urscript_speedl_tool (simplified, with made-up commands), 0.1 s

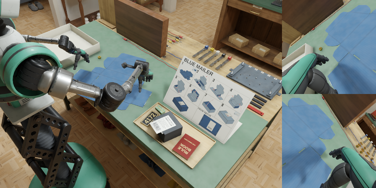R 9 952 1030, -3 99 -13, 26 14 96, 96, tips 15 -12 123, 21 106 124, 4 106 125, -13 107 122, -28 104 102. L -392 943 1221, -8 99 -10, -57 -13 -81, 96, tips 15 12 123, 21 -106 124, 4 -106 125, -12 -107 122, -28 -104 102. Base. Camera 1847, 0 71 71, 100 0 0

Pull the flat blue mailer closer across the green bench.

right: speedl(in_tool([-0.012, 0.057, 0.157, 0.00, 0.00, 0.00]), a=5)
right: rq_move(0)
right: set_thumb([0.000, 0.000, 0.000])
right: set_index([0.000, 0.000, 0.000])
right: set_middle([0.000, 0.000, 0.000])
right: set_ring([0.000, 0.000, 0.000])
right: set_little([0.000, 0.000, 0.000])
left: speedl(in_tool([-0.002, -0.034, 0.190, 0.00, 0.00, 0.00]), a=5)
left: rq_move(0)
left: set_thumb([0.000, 0.000, 0.000])
left: set_index([0.000, 0.000, 0.000])
left: set_middle([0.000, 0.000, 0.000])
left: set_ring([0.000, 0.000, 0.000])
left: set_little([0.000, 0.000, 0.000])
set_base([0.000, 0.000, 0.00])
